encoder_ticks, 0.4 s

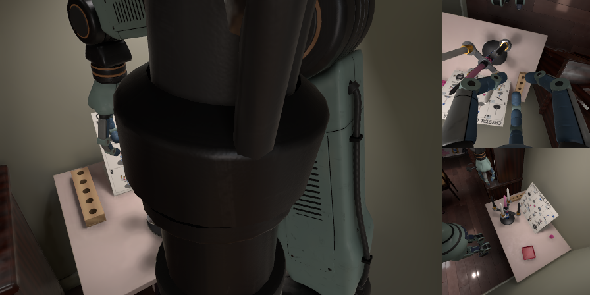R joints -14 5 94 -2 73 -51, 425 103 402, 1 0 -100, 40 91 0, 36, tips 0 -26 147, 22 13 146, -22 13 146. Torso joints 273. Base. Camera -84 256 769, 61 -52 -59, -61 -79 7
1884,2106,3115,2020,2879,1465,36,0,-26,147,22,13,146,-22,13,146,273,0,0,2048

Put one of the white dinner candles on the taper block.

1882,2105,3115,2020,2879,1467,36,0,-26,146,22,13,146,-22,13,146,273,59,-59,2085
